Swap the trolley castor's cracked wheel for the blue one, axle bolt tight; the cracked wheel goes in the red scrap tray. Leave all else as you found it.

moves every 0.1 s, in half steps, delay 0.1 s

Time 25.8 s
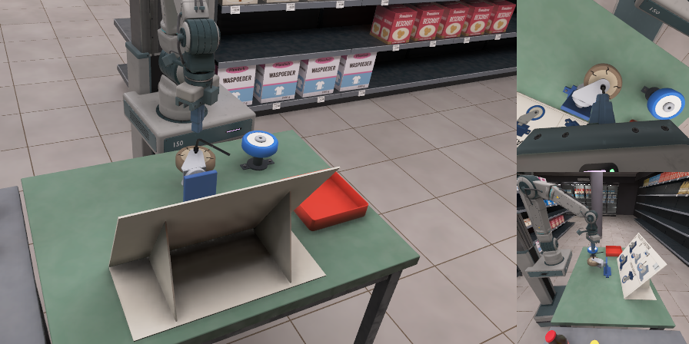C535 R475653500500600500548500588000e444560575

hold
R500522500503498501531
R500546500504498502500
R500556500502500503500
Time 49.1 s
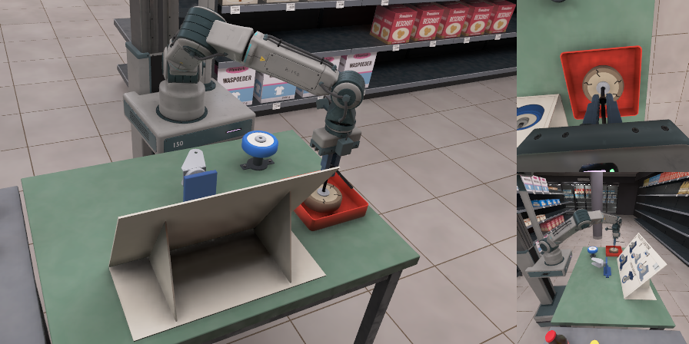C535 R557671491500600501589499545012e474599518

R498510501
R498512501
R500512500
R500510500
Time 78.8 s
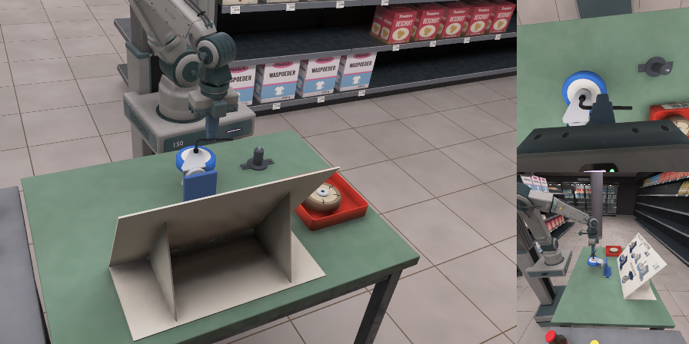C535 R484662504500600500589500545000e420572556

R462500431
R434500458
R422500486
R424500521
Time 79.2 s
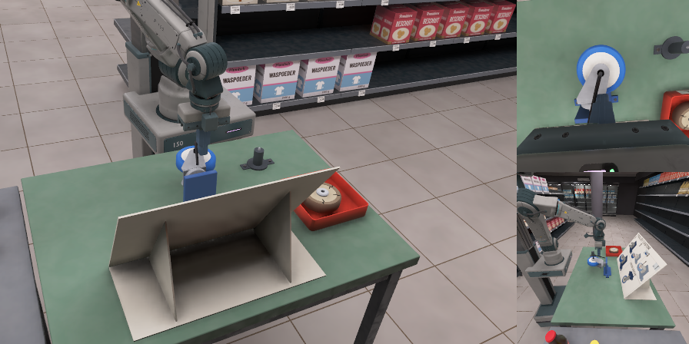C535 R477662490500600501589499545000e417577549

R439500549
R468500573
R498500582e493480563
R533500569
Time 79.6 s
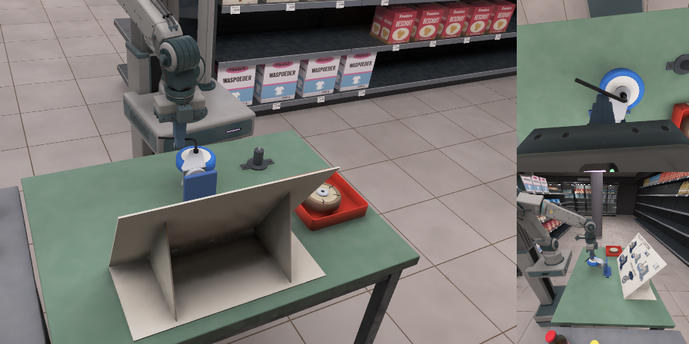C535 R464662500501600500589500545000e411574563

R557500551
R575500521
R579500491
R567500463
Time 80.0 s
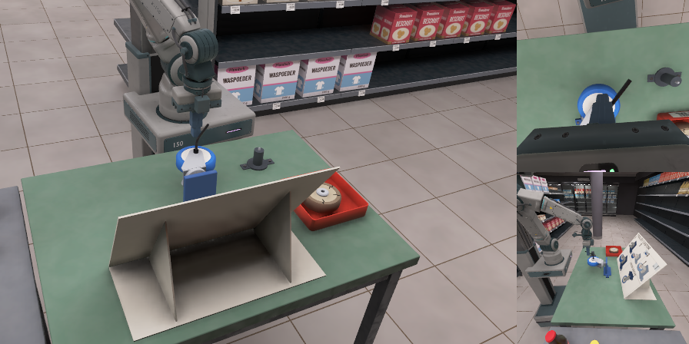C535 R473662511500600500589500545000e416570566

R548500447
R530500441
R515500441
R501500448
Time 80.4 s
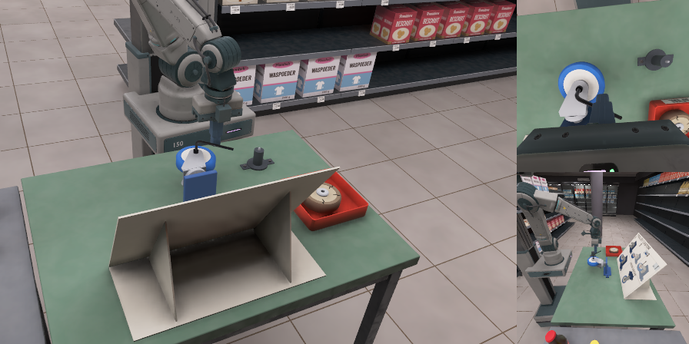C535 R486662502500600501589500545000e424572554

R491500455
R485500464
R483500468
R479502473
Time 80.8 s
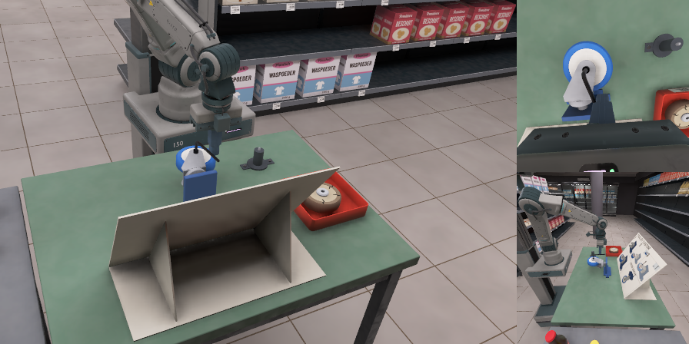C535 R486662491500600501589499545000e424576547

R477502474
R477502477
R475502478
R475502478
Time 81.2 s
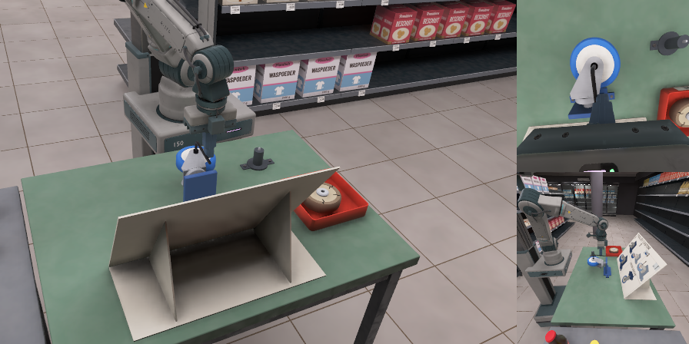C535 R483662489501600502589498545000e422577546

R476502480
R475502478
R474502479
hold
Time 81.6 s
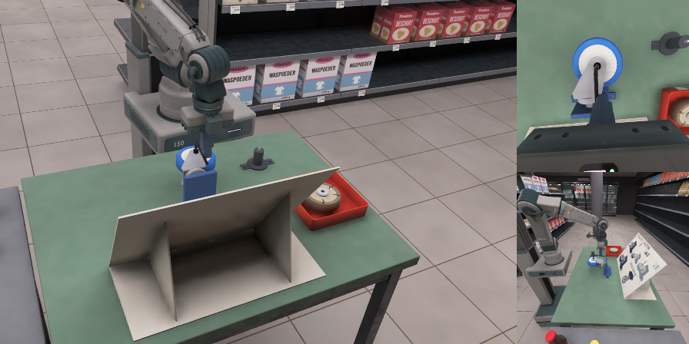C535 R482662488502600502589497545000e421577546

hold
R476502480
hold
R479502480
R493500490
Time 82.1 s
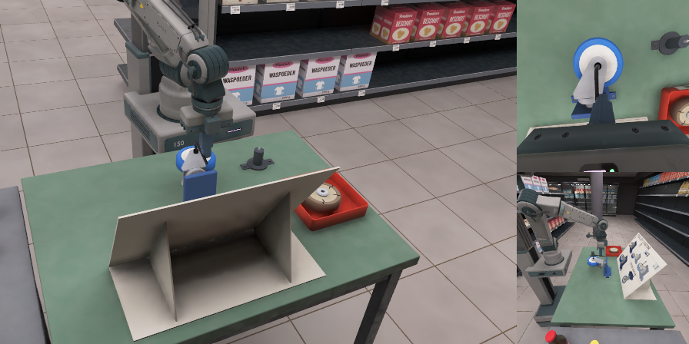C535 R482662488502600502589497545000e421577546

R506496501496500505500
R512482514499504506500
R513468525505508507500
R510462529506510505500
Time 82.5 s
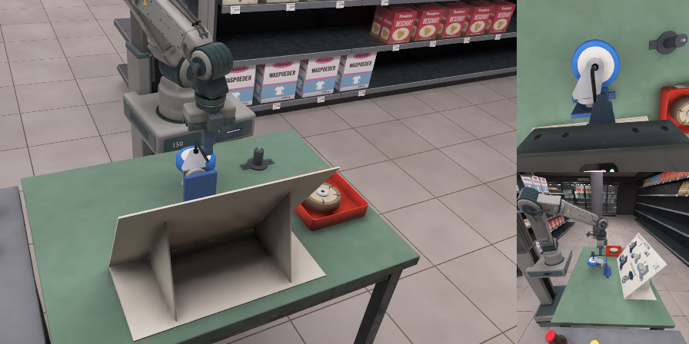C535 R483660490500600503591499542000e423576548

R507466524508508504500
R503478515
R503490508503502501500
hold
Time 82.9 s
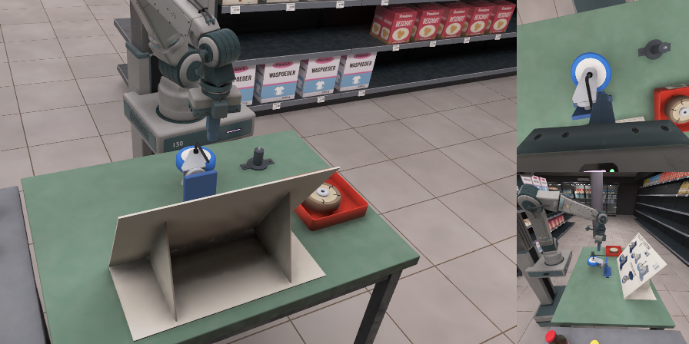C535 R484654495498600507593499537000e426573551

hold
hold
R483502500498498501526
R466506499498496501500
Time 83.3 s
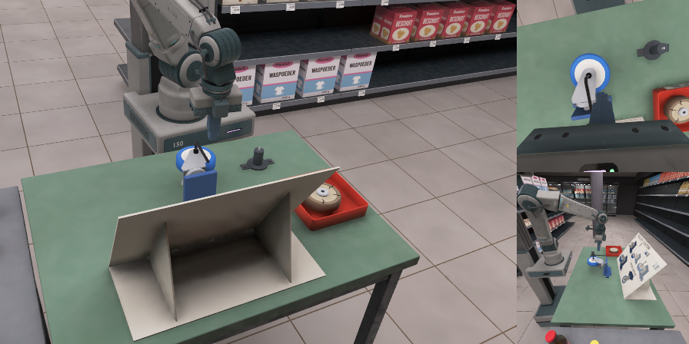C535 R484654495498600507593499537000e426573551

R461512500501496502500
R469520497501496502500
R482530498
R493532500
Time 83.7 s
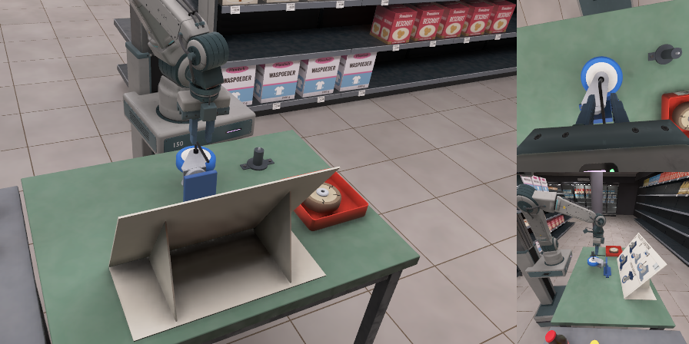C535 R477657495496600507592501540026e422573553

R498520501
hold
hold
hold
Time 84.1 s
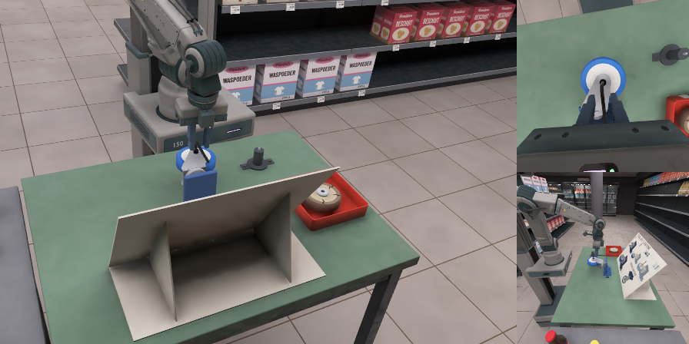C535 R476661495496600507592501540026e422574551

R502500499500500500474
hold
hold
hold
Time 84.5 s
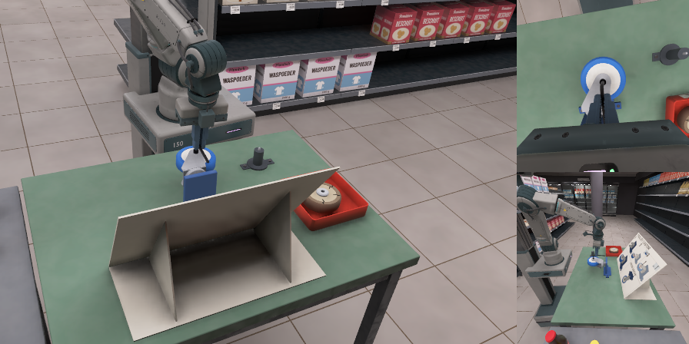C535 R477661495496600507592501540005e422574551

hold
hold
R496478498500496500500
R487460495500488500500
R455476480496460501500
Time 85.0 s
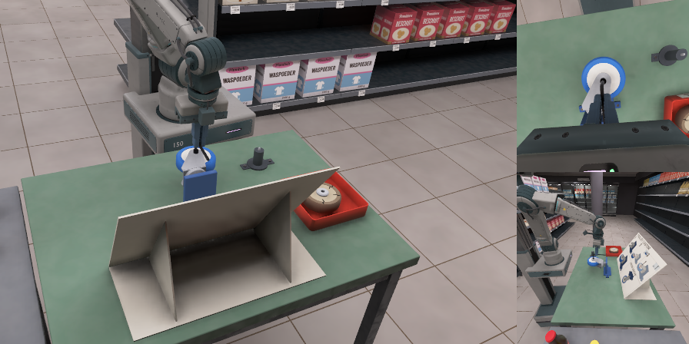C535 R476658494496600507591500542005e422574552

R423506463494432502500
R408524454492418503500e423546490
R409530453491414504500
R416530449489412502500
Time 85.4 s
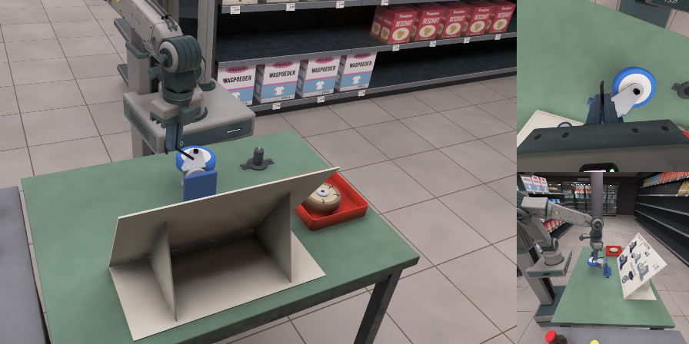C535 R460659486493600499558505581005e410579552

R423530441491412501500
R430530434492412498500
R438530428491412497500
R444528427491412497500
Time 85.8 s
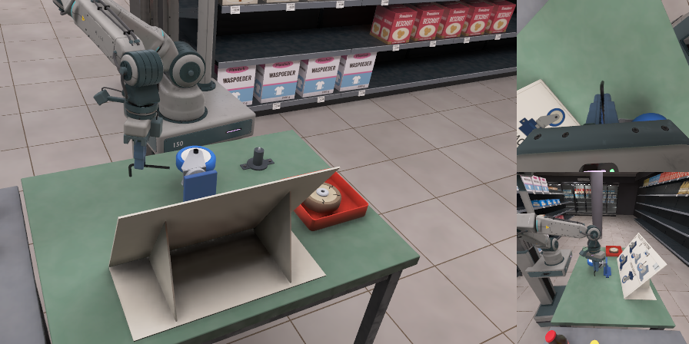C535 R443665473497599489496511599005e394593550

R448528424492412496500
R456528419493412493500
R462530414494412492500
R471530408497412492500e515574434
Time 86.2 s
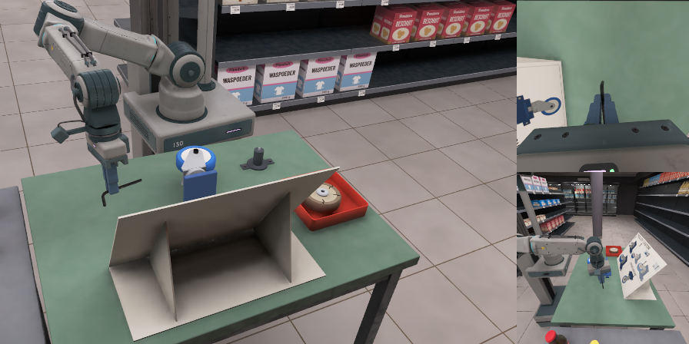C535 R432672456511598486436518575005e384612543

R476530405497412492500e538560425
R479534410496418491500e556544422
R481538423495430493500
R491540452496456498500
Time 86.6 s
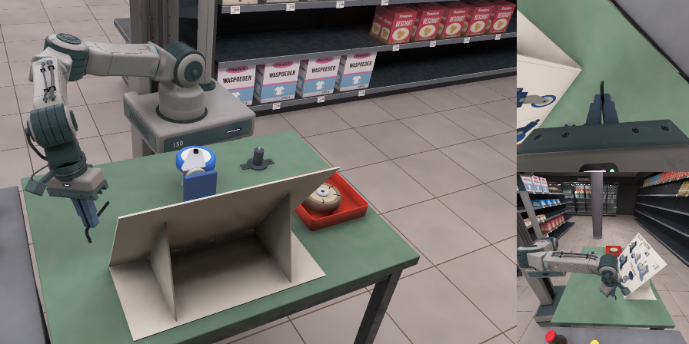C535 R425679437524597495406524523005e391626528

R500540483499484498500
R502522499
R501506502
hold
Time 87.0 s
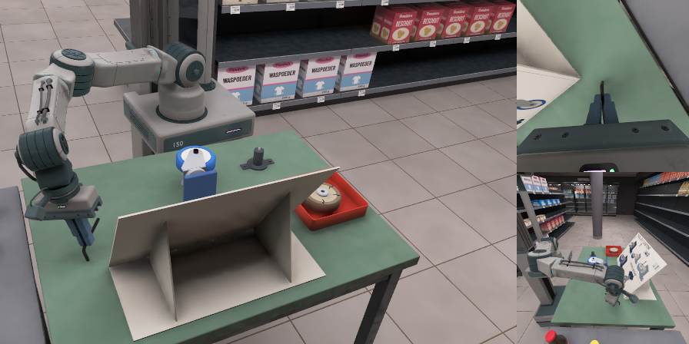C535 R425686433525597497404525511005e396633521

hold
R502500499500498500507
R502502499499498503500
R494504499500500507500
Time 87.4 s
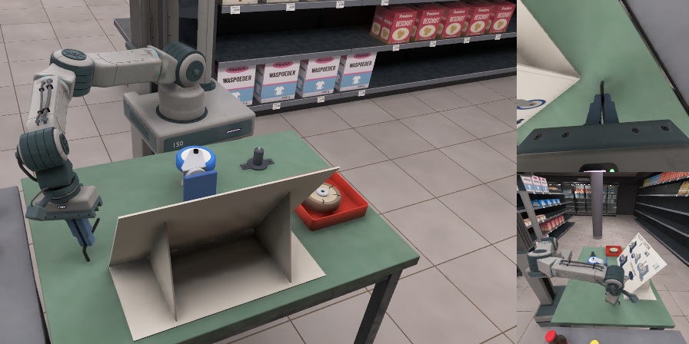C535 R425686433525597497404525510005e396633521

R488504501501500509500
R485506503502500511500
R484510501501500512500
R484514501501500512507
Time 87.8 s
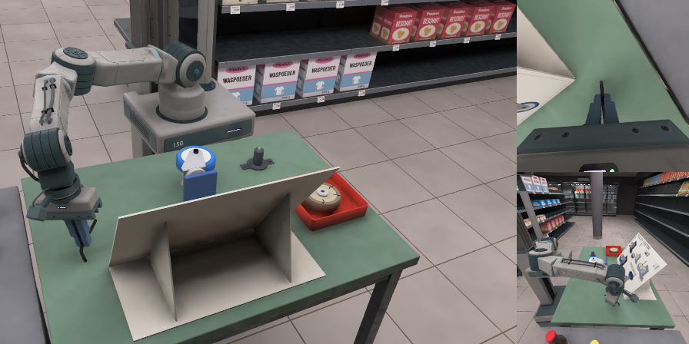C535 R423687433518598498402519510006e397632521

R484518501504500512500
R488520501504502512500
R491520501501502512507
R494518502501500512500
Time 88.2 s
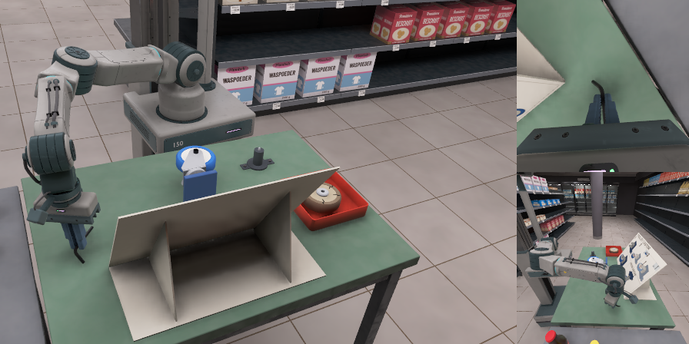C535 R420690433510599499401510511007e397631521

R494516502502500511500
R497518499502500511500
R497516499501498512500
R498514501
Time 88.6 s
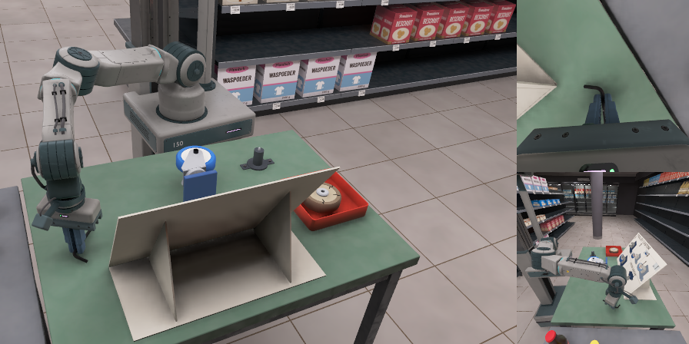C535 R419693433502600500401502511007e399631520

hold
R500502500
hold
R500502500500500500527
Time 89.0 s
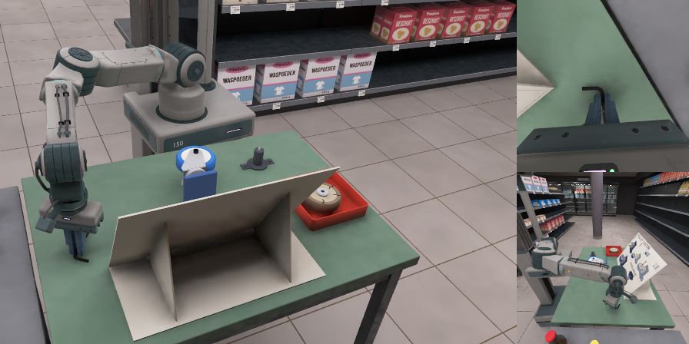C535 R419694433500600500400500510007e399631519

hold
hold
hold
R502496499
R502478499
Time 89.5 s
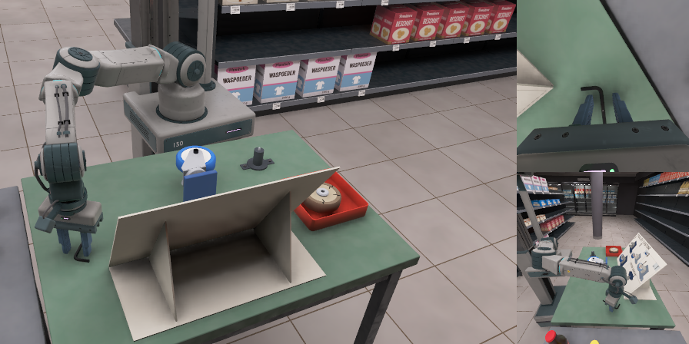C535 R418694434500600500400500510033e399631519

R501452502
R497422507
R492402513
R488396521
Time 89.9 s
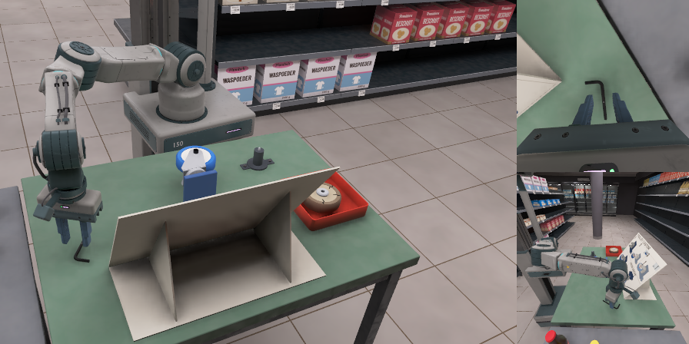C535 R419684434500600500400500510034e400626520

R486398529
R484408533
R483424531
R489456520
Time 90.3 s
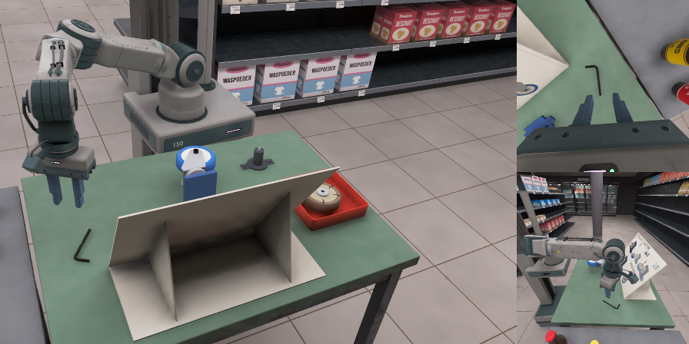C535 R416662440500600500400500510034e399615526

R497486507
hold
hold
hold
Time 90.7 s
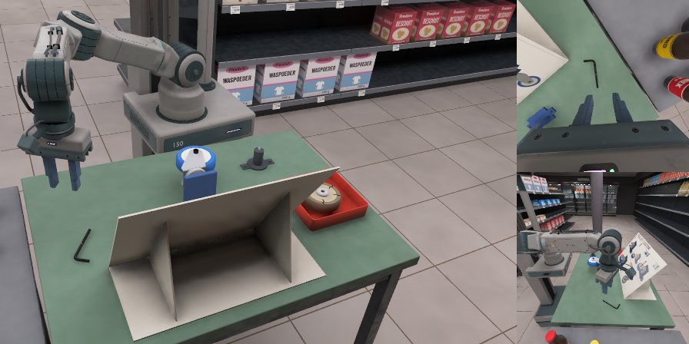C535 R414657442500600500400500510034e399612528

hold
hold
hold
hold
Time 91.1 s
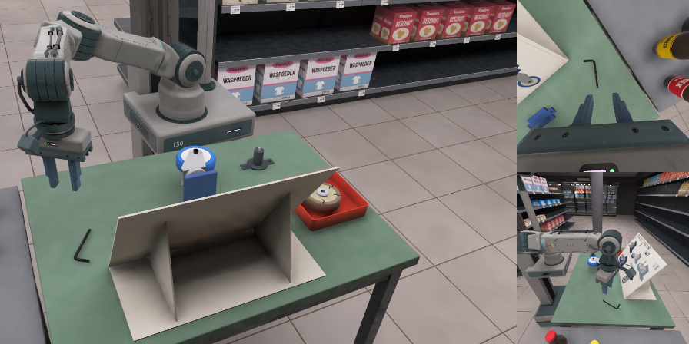C535 R414657442500600500400500510034e399612528

hold
hold
hold
hold
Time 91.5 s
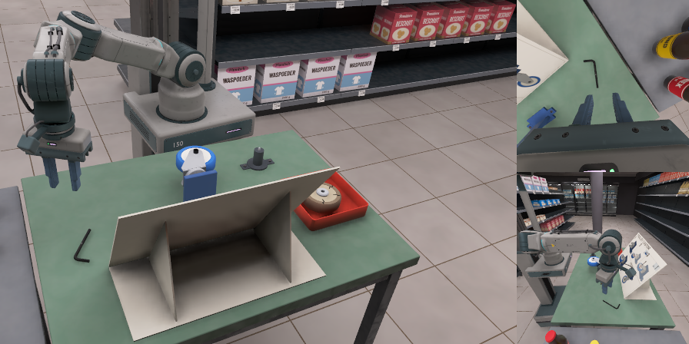C535 R414657442500600500400500510034e399612528

done
